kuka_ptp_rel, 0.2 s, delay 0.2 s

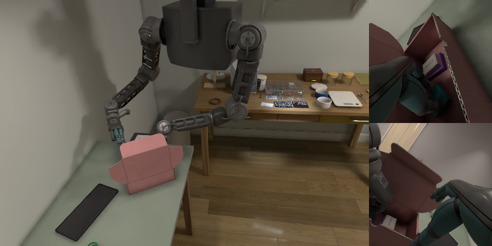R joints -28 24 10 107 99 -47 -84, 401 -259 163, 40 40 -82, 58 59 57, 96, tips 23 -5 125, 24 107 124, 7 111 125, -10 40 74. L joints 6 -2 -61 78 -35 -65 41, 380 -80 31, 15 32 -93, -91 42 0, 8, tips 15 -30 125, 15 -63 126, 6 -44 74, -10 -40 66. Torso joints 604. Base. Camera 1095 532 925, -71 -43 -55, -47 88 -7

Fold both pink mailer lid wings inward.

R: PTP_REL {A1 0.47, A2 0.55, A3 -0.40, A4 0.01, A5 -0.72, A6 0.36, A7 1.86}
R: GRIP(81.6)
R: SET_thumb({thumb_x -1.2, thumb_y 13.5, thumb_z 1.4})
R: SET_index({index_x 0.0, index_y -11.7, index_z 1.5})
R: SET_middle({middle_x -0.1, middle_y -11.5, middle_z -0.2})
R: SET_ring({ring_x 0.1, ring_y 0.3, ring_z -1.0})
L: PTP_REL {A1 0.04, A2 -0.17, A3 0.03, A4 0.32, A5 0.08, A6 -0.38, A7 -0.32}
L: GRIP(19.0)
L: SET_thumb({thumb_x 0.1, thumb_y 5.3, thumb_z 0.2})
L: SET_index({index_x -0.8, index_y -5.3, index_z 0.1})
